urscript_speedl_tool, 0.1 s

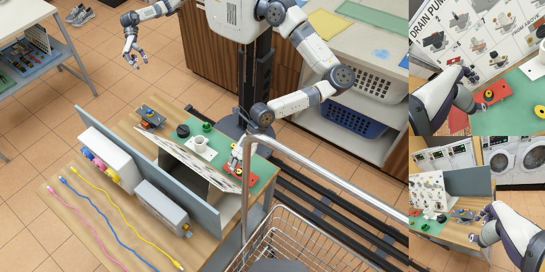R -377 959 1177, 56 67 -49, -66 0 -75, 21, tips 15 22 124, 15 72 125, 6 43 75, -10 40 67, -21 39 60. L 48 1062 676, -2 100 -1, 65 2 76, 63, tips 15 -8 124, 24 -86 125, 6 -86 125, -10 -41 66, -21 -39 60. Base. Camera 1146, -7 79 61, 100 8 0

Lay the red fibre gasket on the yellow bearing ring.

speedl(in_tool([0.000, 0.000, 0.000, 0.00, 0.00, 0.00]), a=5) # right
rq_move(198) # right
set_thumb([0.000, 0.000, 0.000]) # right
set_index([0.000, 0.000, 0.000]) # right
set_middle([0.000, 0.000, 0.000]) # right
set_ring([0.000, 0.000, 0.000]) # right
set_little([0.000, 0.000, 0.000]) # right
speedl(in_tool([-0.005, 0.001, 0.015, 0.01, -0.02, 0.01]), a=5) # left
rq_move(86) # left
set_thumb([0.000, 0.000, 0.000]) # left
set_index([0.000, 0.000, 0.000]) # left
set_middle([0.000, 0.000, 0.000]) # left
set_ring([0.000, 0.000, 0.000]) # left
set_little([0.000, 0.000, 0.000]) # left
set_base([0.000, 0.000, 0.00])
